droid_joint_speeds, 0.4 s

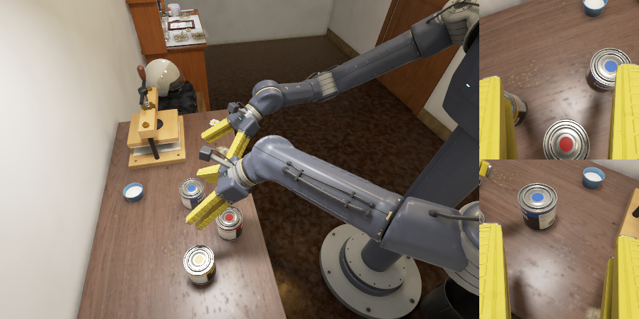R joints 44 23 -39 89 -163 61 -5, 802 -113 117, 76 40 -51, 47 -88 0, 110. L joints 81 21 -93 74 -151 58 43, 861 79 148, 72 -16 -67, -22 -98 0, 110. Camera 804 465 684, -9 -68 -72, -99 14 -1

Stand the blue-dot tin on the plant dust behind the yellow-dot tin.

[-0.03, 0.35, 0.05, 0.36, 0.11, 0.27, 0.01, 0.00, -0.07, -0.23, -0.08, -0.06, -0.09, -0.04, 0.11, 0.00]
